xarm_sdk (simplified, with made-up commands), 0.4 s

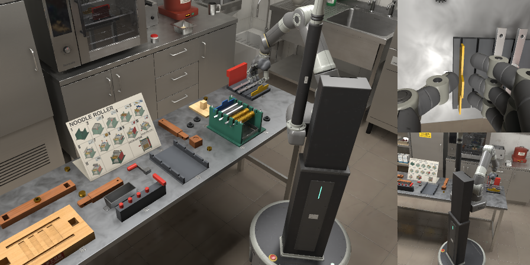R 572 328 982, 9 12 -99, 62 77 15, 13, tips 0 -19 176, 30 17 178, 0 17 178, -30 17 178. Base. Camera -1558 430 2115, 80 10 -59, 13 -99 1
arm.set_servo_cartesian([572.2, 327.9, 981.8, 171.4, 0.0, 140.9])
arm.set_gripper_position(70)
arm.move_thumb(0.0, -19.0, 175.5)
arm.move_index(30.3, 17.1, 178.0)
arm.move_middle(0.0, 16.9, 178.3)
arm.move_ring(-30.3, 17.2, 177.9)
base.move(0.0, 0.0, 0.0)

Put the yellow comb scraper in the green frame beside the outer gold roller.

arm.set_servo_cartesian([620.3, 300.8, 965.5, 171.2, 0.1, 140.9])
arm.set_gripper_position(73)
arm.move_thumb(0.0, -19.1, 175.3)
arm.move_index(30.3, 17.1, 177.4)
arm.move_middle(0.0, 16.7, 178.4)
arm.move_ring(-30.3, 16.6, 177.3)
base.move(0.3, 0.0, 0.0)
